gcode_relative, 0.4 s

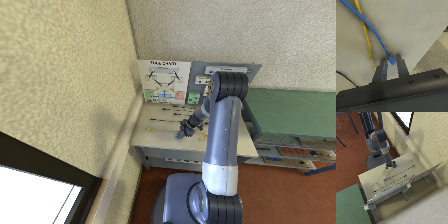R 423 124 775, -18 47 -87, -93 -36 0, 24. Camera 19 162 1486, 66 7 -75, 11 -99 0

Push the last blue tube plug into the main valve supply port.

G91 G1 X0.4 Y-1.1 Z2.5 A0.0 B0.0 C0.0 S0.0
